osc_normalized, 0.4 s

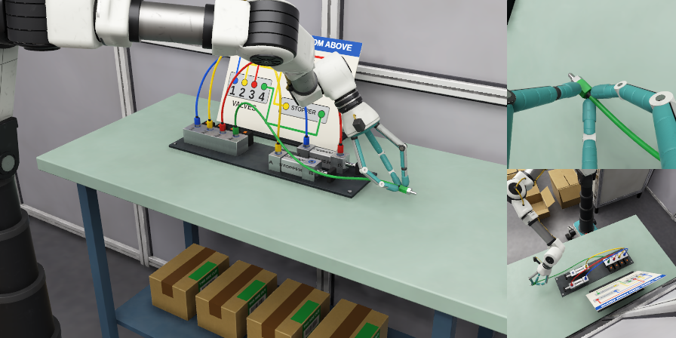R 520 -704 70, -3 -57 -82, 11 81 -57, 11, tips 0 -20 200, 8 1 199, -8 1 199. Base. Camera -763 -1052 759, 78 44 -44, 48 -88 -3

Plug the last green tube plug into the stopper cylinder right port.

[0.028, 0.230, 0.193, 0.385, -0.184, -0.155, 0.91, 0.000, 0.000, 0.000, 0.000, 0.000, 0.000, 0.000, 0.000, 0.000, 0.000, 0.000, 0.000]
